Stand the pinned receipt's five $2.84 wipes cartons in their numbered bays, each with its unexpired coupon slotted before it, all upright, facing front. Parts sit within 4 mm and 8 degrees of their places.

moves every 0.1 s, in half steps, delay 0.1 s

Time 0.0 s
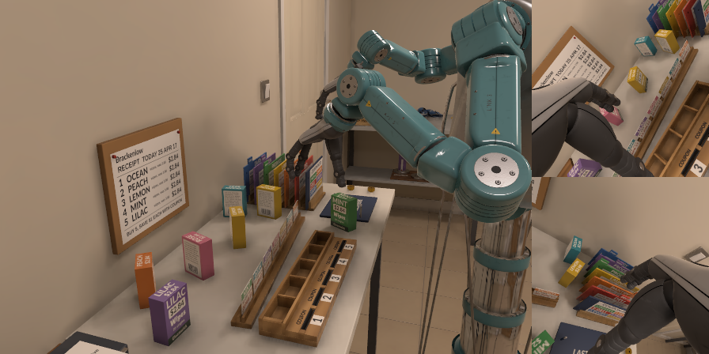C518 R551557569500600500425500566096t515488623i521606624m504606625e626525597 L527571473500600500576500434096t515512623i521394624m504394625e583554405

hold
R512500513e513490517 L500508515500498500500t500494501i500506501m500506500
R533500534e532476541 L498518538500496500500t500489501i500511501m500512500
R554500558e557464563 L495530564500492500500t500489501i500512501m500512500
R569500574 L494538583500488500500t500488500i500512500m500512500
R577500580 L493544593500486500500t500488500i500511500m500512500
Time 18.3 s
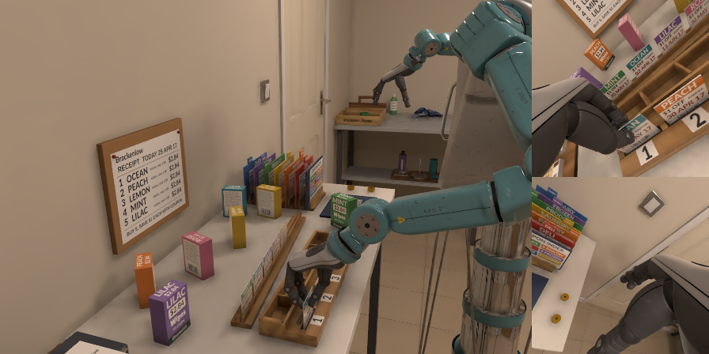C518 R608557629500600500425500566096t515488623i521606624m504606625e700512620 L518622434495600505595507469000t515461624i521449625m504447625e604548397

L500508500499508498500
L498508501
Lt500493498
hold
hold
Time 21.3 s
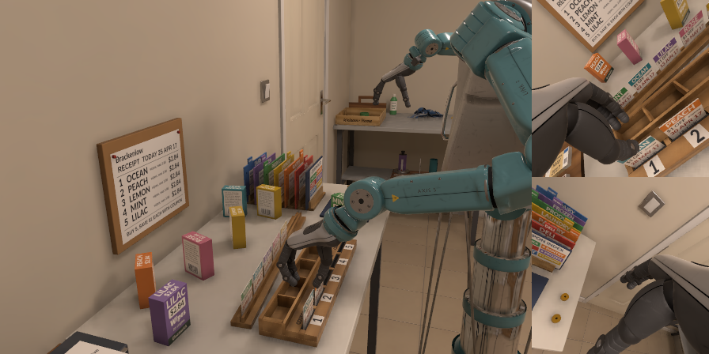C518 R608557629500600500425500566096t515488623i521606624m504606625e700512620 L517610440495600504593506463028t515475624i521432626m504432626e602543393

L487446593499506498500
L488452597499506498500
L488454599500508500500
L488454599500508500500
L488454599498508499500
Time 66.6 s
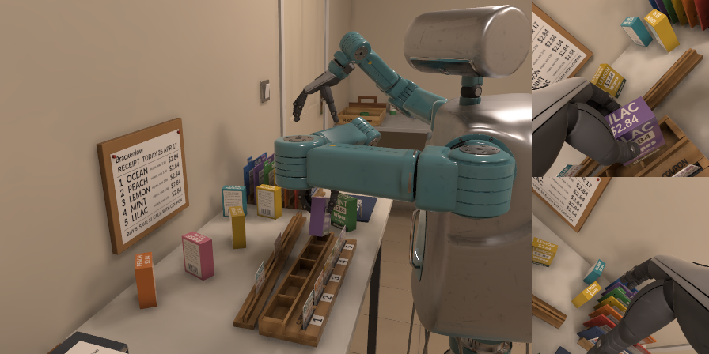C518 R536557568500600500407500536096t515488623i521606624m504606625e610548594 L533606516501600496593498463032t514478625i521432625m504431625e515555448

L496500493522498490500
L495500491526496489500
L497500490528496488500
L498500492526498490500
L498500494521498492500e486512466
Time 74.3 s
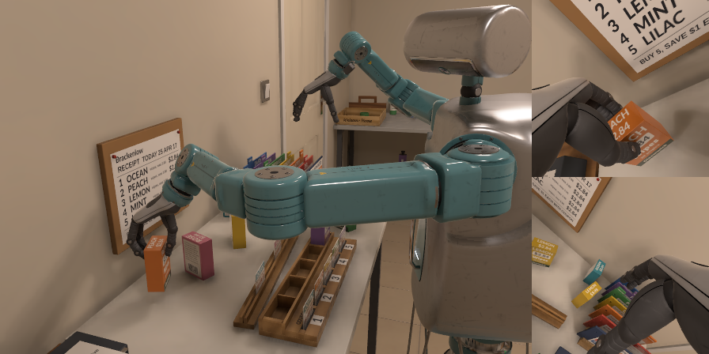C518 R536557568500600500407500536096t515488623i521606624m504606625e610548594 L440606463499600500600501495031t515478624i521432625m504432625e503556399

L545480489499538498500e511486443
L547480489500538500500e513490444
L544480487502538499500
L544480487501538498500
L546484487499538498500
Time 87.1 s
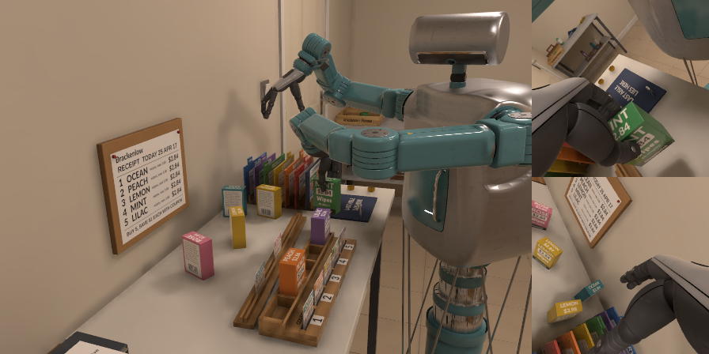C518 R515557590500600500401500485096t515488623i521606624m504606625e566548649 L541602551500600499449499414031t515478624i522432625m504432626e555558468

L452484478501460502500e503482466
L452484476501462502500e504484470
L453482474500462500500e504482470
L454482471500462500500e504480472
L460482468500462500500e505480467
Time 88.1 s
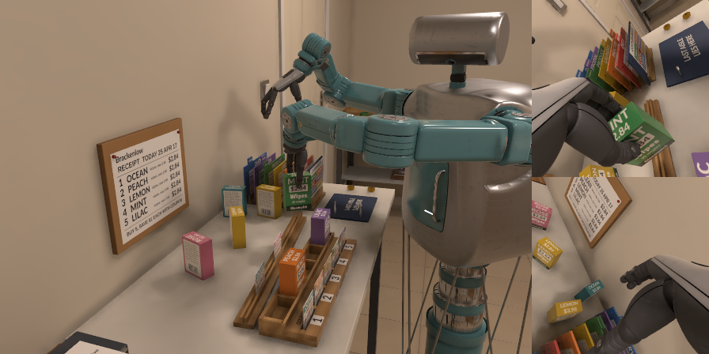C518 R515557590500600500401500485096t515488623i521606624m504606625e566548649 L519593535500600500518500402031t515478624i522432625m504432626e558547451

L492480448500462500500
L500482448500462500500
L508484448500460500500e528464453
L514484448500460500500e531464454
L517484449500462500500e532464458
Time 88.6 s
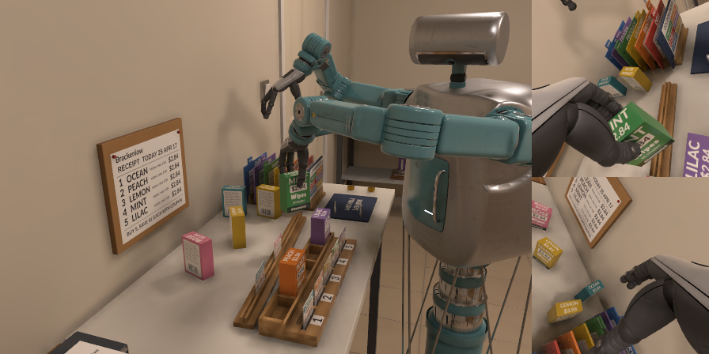C518 R515557590500600500401500485096t515488623i521606624m504606625e566548649 L518588522500600500551500414031t515478624i522432625m504432626e564540438

L517486449498462499500
L516486448499460498500
L519484449500460500500
L521486448500460500500
L519492449499462498500
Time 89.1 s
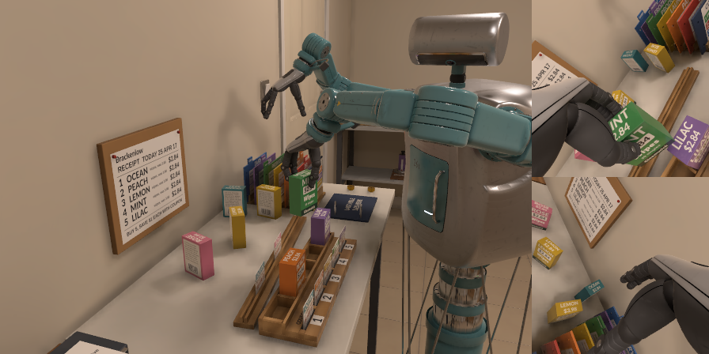C518 R515557590500600500401500485096t515488623i521606624m504606625e566549649 L522585508500600500578500437031t515478624i522432625m504432626e573532427

L516512452499462498500
L515538458500466500500
L509568474500478500500
L504586491e487534497
L500580500
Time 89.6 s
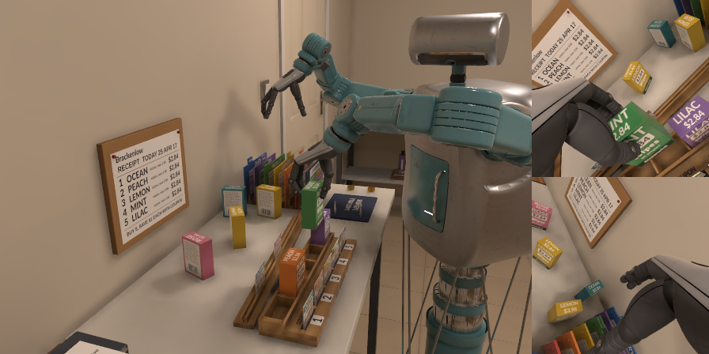C518 R515557590500600500401500485096t515488623i521606624m504606625e566549649 L526591497500600500593500463031t515478624i522432625m504432626e578534421

L501558502
L502530501
L502510499
hold
hold
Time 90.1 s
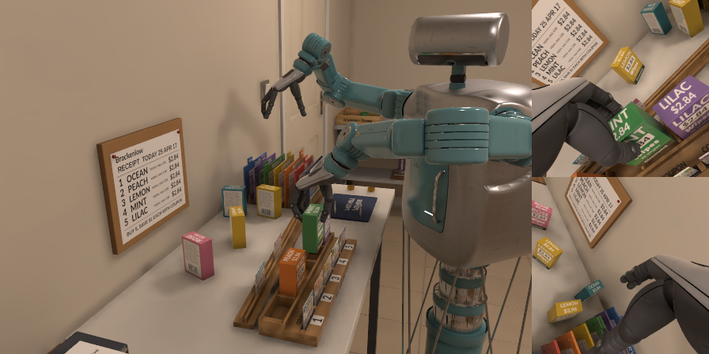C518 R515557590500600500401500485096t515488623i521606624m504606625e566549649 L526604497500600500593500464031t515478624i522432625m504432626e576540421

L498508501498500501500
L496518501
L496530501498500501500
L498538501
L500534500
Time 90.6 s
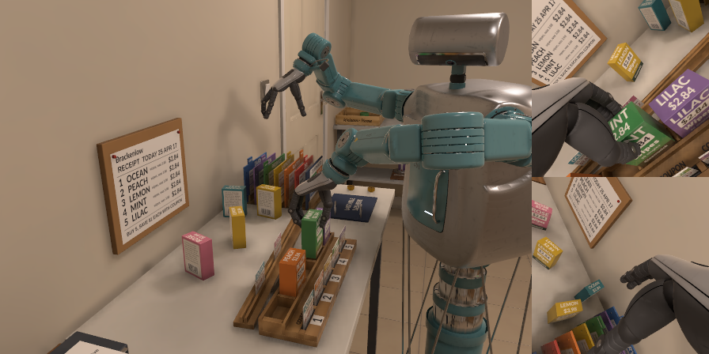C518 R515557590500600500401500485096t515488623i521606624m504606625e566549649 L526608497500600499593499464031t515478624i522432625m504432626e574542422

L500526500
L500516500
L500512500
L500506500
hold
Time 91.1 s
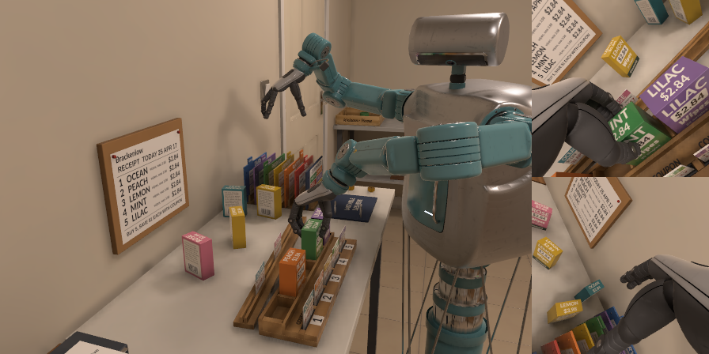C518 R515557590500600500401500485096t515488623i521606624m504606625e566549649 L526614497500600499593499464031t515478624i522432625m504432626e573546422

Lt502489498i499506499m500505498
hold
hold
L500500500t500494499i500503499m500502499
L500502500t499500500i501500500m500499500
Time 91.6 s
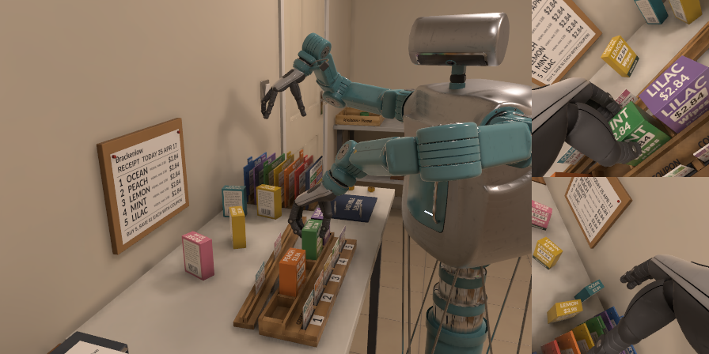C518 R515557590500600500401500485096t515488623i521606624m504606625e566549649 L526614497500600499593500464031t516479624i521432625m504433625e573546422

Lt499501500i500499500
Lt499502500i500499500m500498500
Lt500502500i500498500m500498500
Lt500502500i500497500m500497500
Lt500507500i500490500m500490500
L500496500t500507500i500490500m500489500
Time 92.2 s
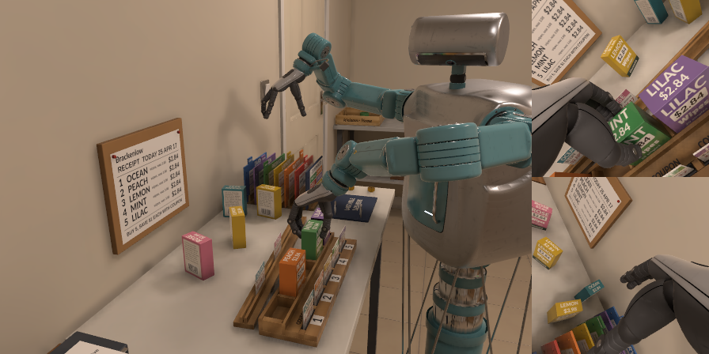C518 R515557590500600500401500485096t515488623i521606624m504606625e566549649 L526615497500600499593500464038t515482624i521429626m504429626e573546422

L500470500t500505500i500492500e504474501
L501440496
L503422472500492500500
L501422444500484500500
L499430417500478500500
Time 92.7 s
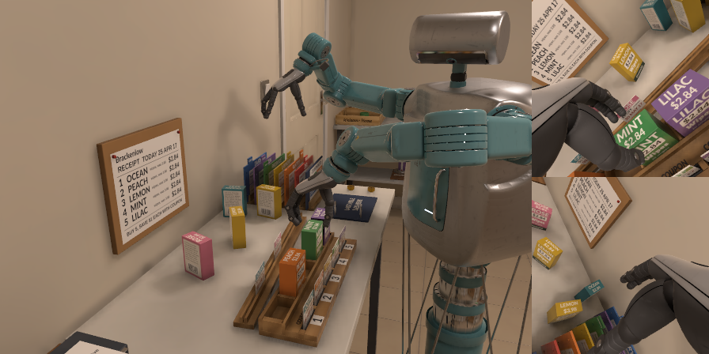C518 R515557590500600500401500485096t515488623i521606624m504606625e566548649 L526604495500600499594500465055t515488624i521419626m504418626e576540421

L501444402500474500500e570480445
L503456393502470499500e571488451
L502462391502470499500
L500464390500472500500
L500464390499472498500
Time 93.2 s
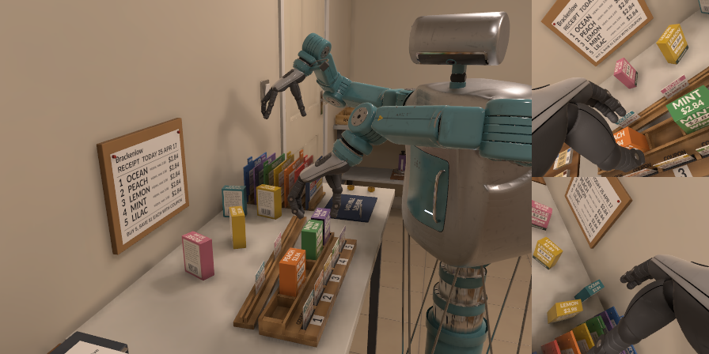C518 R515557590500600500401500485096t515488623i521606624m504606625e566548649 L526591473500600500599500486055t515488624i521419626m504418626e594535407

L501464394499472498500
L501466402500474500500e552502479
L500474421498480501500
L501482444498486501500
L500492471
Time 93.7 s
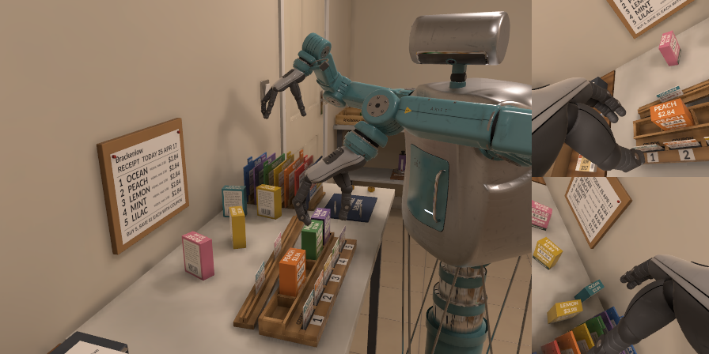C518 R515557590500600500401500485096t515488623i521606624m504606625e566548649 L527581444500600501599500511055t515488624i521419626m504418626e609537400

hold
hold
hold
L500500500 B500505500
B498517501
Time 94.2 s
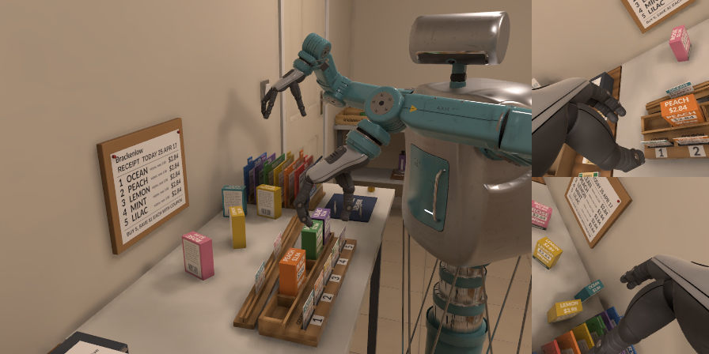C518 R515557590500600500401500485096t515488623i521606624m504606625e566548649 L527580440500600500599500514055t515488624i521419626m504418626e610538400

B496531502
B496538502
B497534502
B498520501
hold
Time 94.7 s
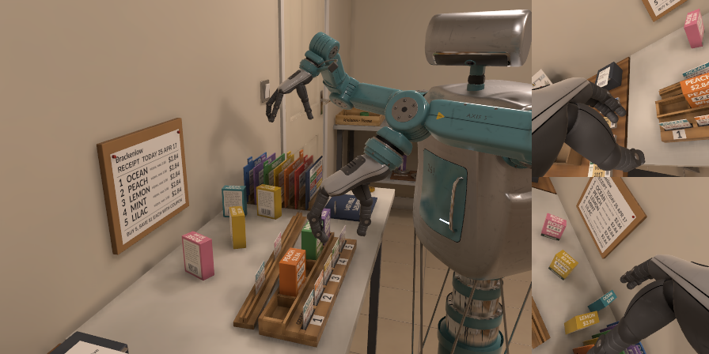C518 R519557573500600500401500484096t515488623i521606624m504606625e569548634 L532580423500600500599500515055t515488624i521419626m504418626e615538385

hold
hold
L499500498500498500500
hold
hold
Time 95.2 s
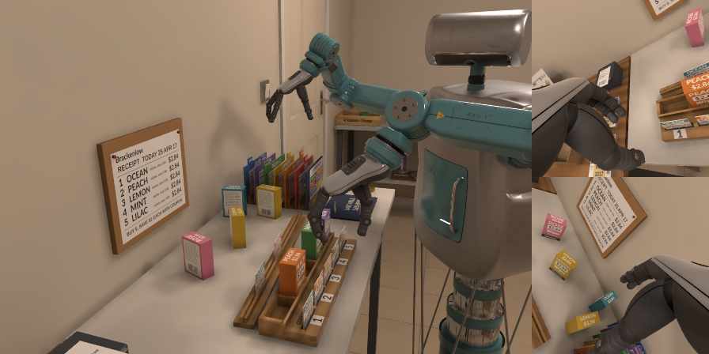C518 R518557574500600500401500484096t515488623i521606624m504606625e569548633 L532580424500600500599500516055t515488624i521419626m504418626e615538384

hold
hold
hold
B503504500
B509515499
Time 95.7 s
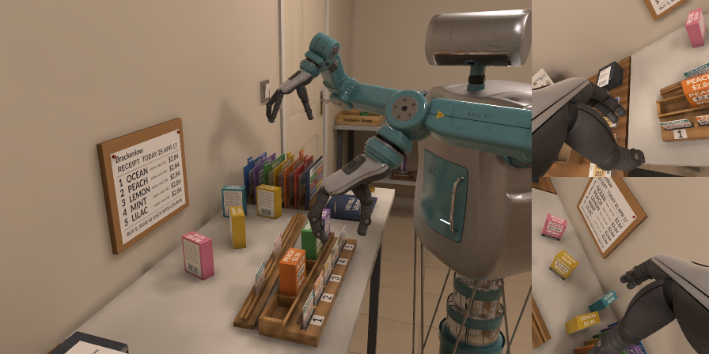C518 R518557574500600500401500484096t515488623i521606624m504606625e569548633 L532580424500600500599500516055t515488624i521419626m504418626e615538384

B515526498
B516530498
B512523498
hold
hold
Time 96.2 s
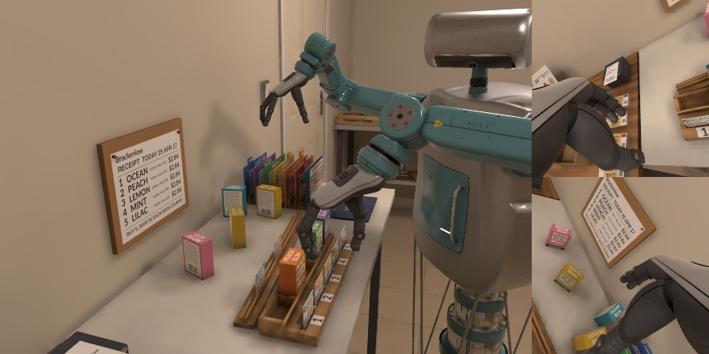C518 R514557561500600500401500485096t515488623i521606624m504606625e565548621 L526580411500600500599500515055t515488624i521419626m504418626e610538372

hold
hold
hold
hold
hold
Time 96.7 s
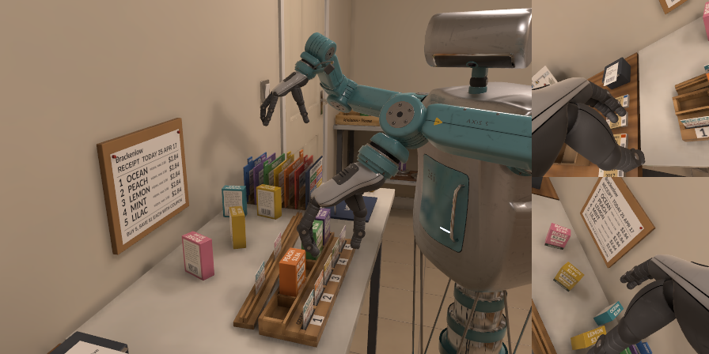C518 R514557562500600500401500485096t515488623i521606624m504606625e566548621 L526580412500600500599500515055t515488624i521419626m504418626e610538372

B501502500
B506510500
B513522501
B517529501
B515526501
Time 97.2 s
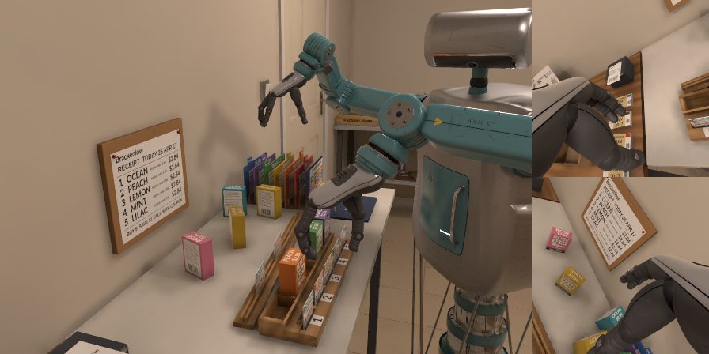C518 R512557556500600500401500485096t515488623i521606624m504606625e564548617 L524580406500600500599500515055t515488624i521419626m504418626e608538367

B508514501
hold
hold
hold
hold
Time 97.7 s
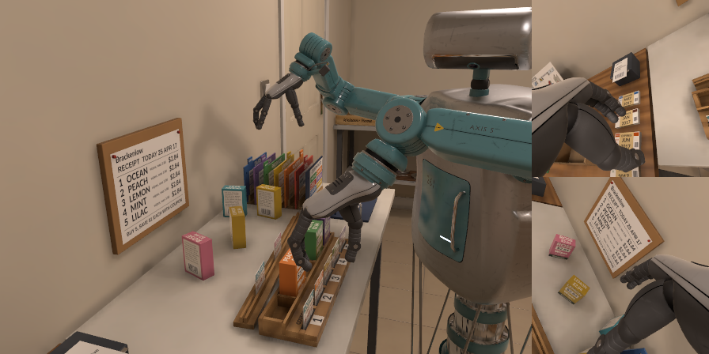C518 R509557550500600500401500485096t515488623i521606624m504606625e560548609 L522580400500600500599500515055t515488624i521419626m504418626e605538360

hold
hold
hold
hold
hold
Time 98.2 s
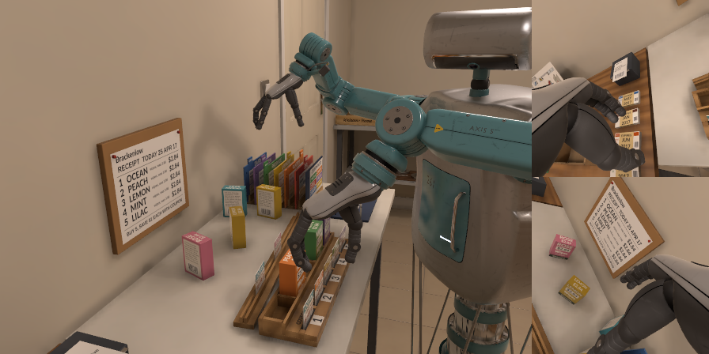C518 R509557550500600500401500485096t515488623i521606624m504606625e560548609 L522580400500600500599500515055t515488624i521419626m504418626e605538360

B507503500
B520509499
B532514499
B536516499
B530513499
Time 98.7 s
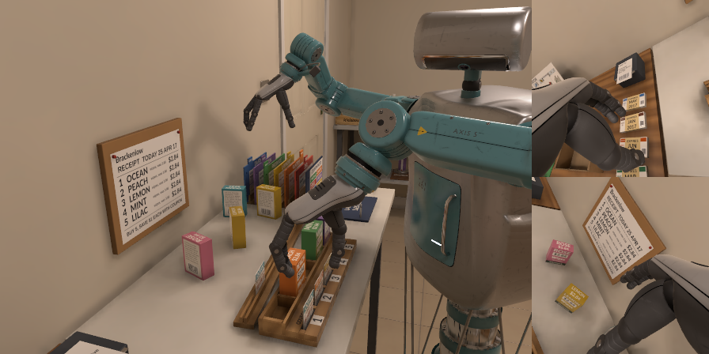C518 R501557544500600500401500485096t515488623i521606624m504606625e554548605 L513580394500600500599500515055t515488624i521419626m504418626e598538356

B516507499
hold
hold
hold
hold
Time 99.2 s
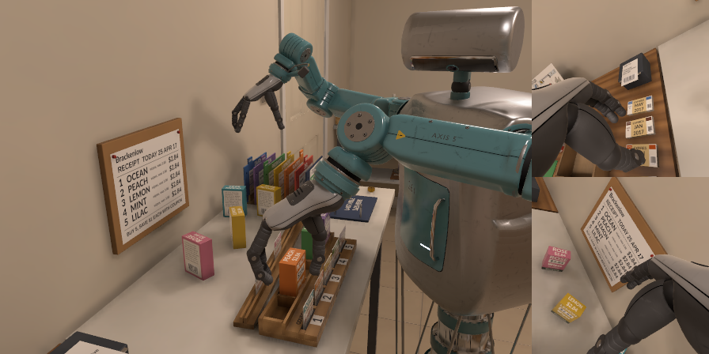C518 R496557541500600500401500485096t515488623i521606624m504606625e547548600 L508580391500600500599500515055t515488624i521419626m504418626e590538351

hold
hold
hold
R500492500e499496498 L500492500e498506499
R502478499e499488496 L500478500e496510499
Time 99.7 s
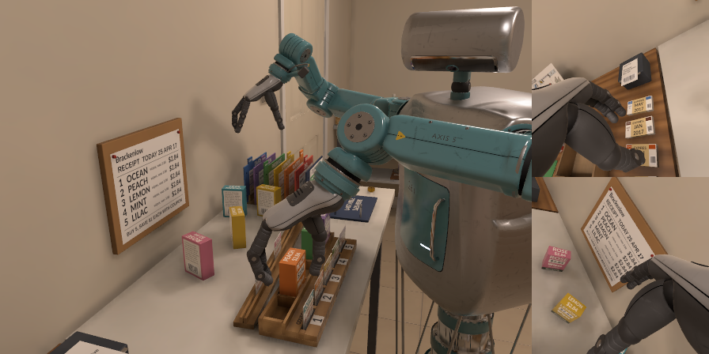C518 R495557541500600500401500485096t515488623i521606624m504606625e547548600 L508580391500600500599500515055t515488624i521419626m504418626e591538351

R502462499e498476494 L502462499e496504499
R502450501e497468490 L502450499e494498502
R500446500e500460492 L500446500e495486504
R500452500501500502500e503458495 L500452500e497478505
R500464500e506466498 L500464500e499480504
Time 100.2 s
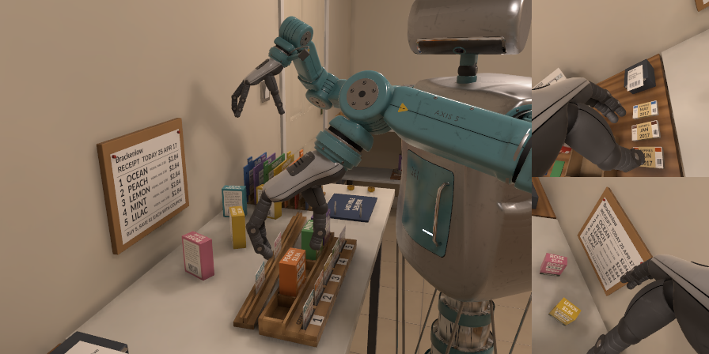C518 R496545541500600500401500485096t515488623i521606624m504606625e546541598 L508568391500600500599500515055t515488624i521419626m504418626e589537351

R500464500500500500500e503464497 L501464502e497482505
R498464501e503466497 L500466500e499482504
R500462500e503462497 L500462500e497482505
R500464500e503464497 L498464501e495486505
R498470501e503468497 L498472501e493492506
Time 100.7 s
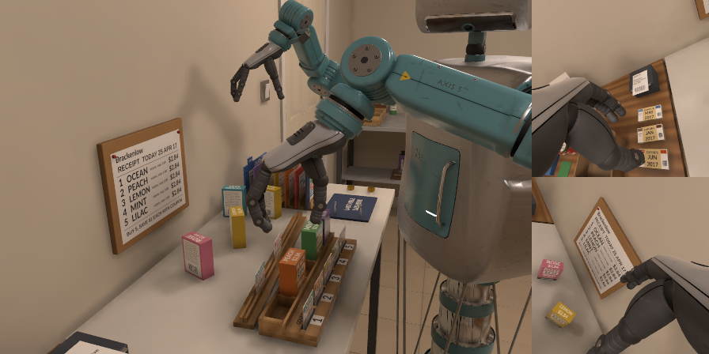C518 R496535541500600500401500485096t515488623i521606624m504606625e547531597 L508558391500600500599500515055t515488624i521419626m504418626e588532352

R496484499e506476500 L498484499e496500507
Le495508505
R500500500500500500500
hold
hold
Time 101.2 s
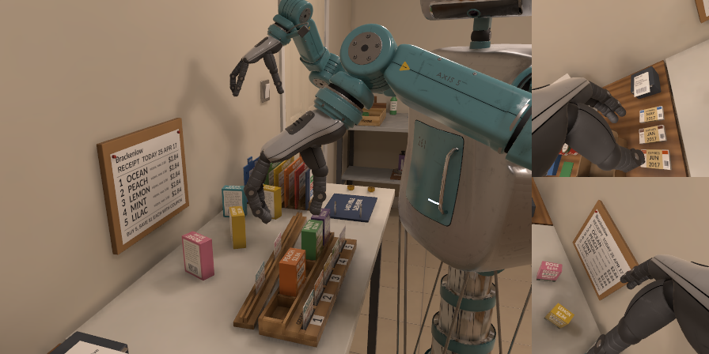C518 R495533541500600500401500485096t515488623i521606624m504606625e548527597 L508556391500600500599500515055t515488624i521419626m504418626e587532354

hold
R493524496t500502501i500498501m500497500
R483552490t500508501i500492501m500492500 L500500500
R473578487t500511501i500489501m500488500
R469590486500498500500t500512500i500488500m500488500
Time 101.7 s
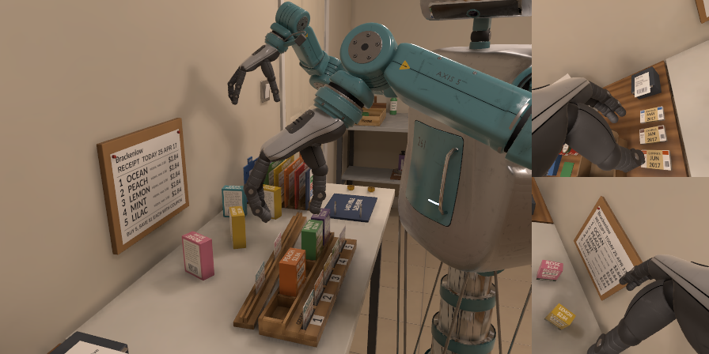C518 R493540540500600500401500485092t515493624i521599626m504601625e548529597 L507555391500600500599500515055t515488624i521419626m504418626e587532354

R468596484t500503500i500499500m500499500
R468598484t500512501i500493501m500496500
R468598484t500504500i500498500
R469600486500498500500m500495500
R471600487i500499499m500497500
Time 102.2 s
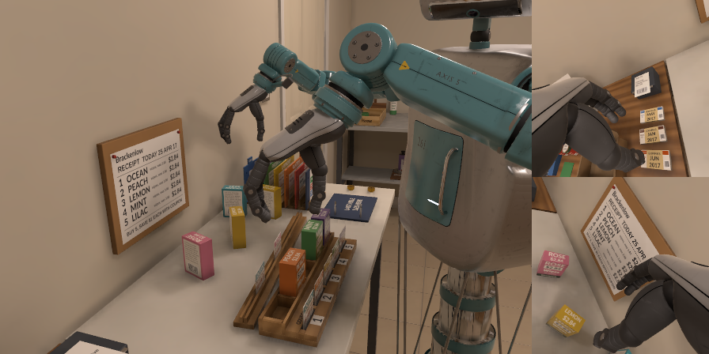C518 R485565536500600500401500484069t515506625i521590626m504591625e549539597 L507555391500600500599500515055t515488624i521419626m504418626e587532354

R476602488t500514499i500492500m500495499
R481602491t499500500i500499500m500499500
R485602492t500497500i500501500
R488598493498498501500
R491590496
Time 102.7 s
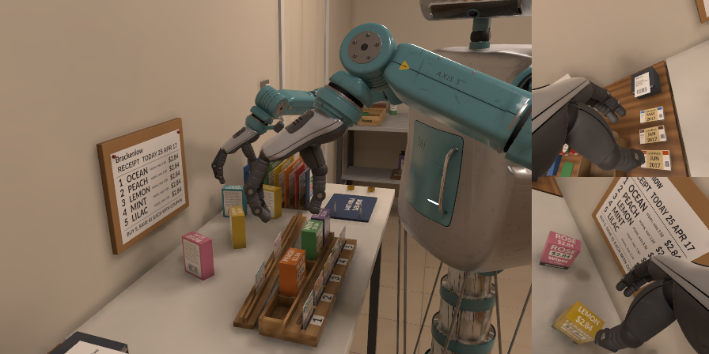C518 R479592533501600500401501483066t515507624i521588626m504588625e549549594 L507555391500600500599500515055t515488624i521419626m504418626e587532354

R496570499
R499550498501500502500
R500526500
R500510500
hold
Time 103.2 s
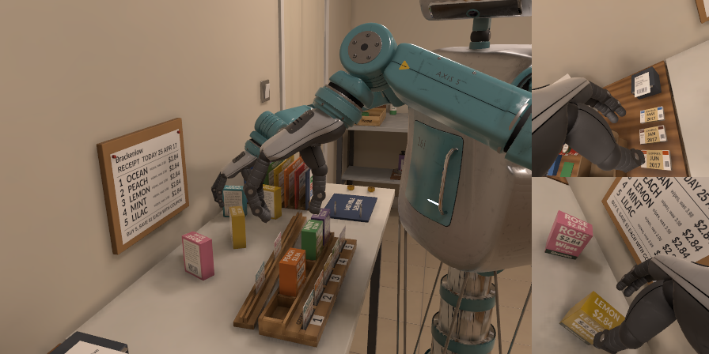C518 R478606533500600500402500482068t515506624i521588625m504589625e550555593 L507555391500600500599500515055t515488624i521419626m504418626e587532354

hold
R499518502500502500500t500503500i500497500m500497500
R497538503t500505500i500495500m500495500
R499548502t500505500i500495500m500495500
R500544500t500505500i500495500m500495500
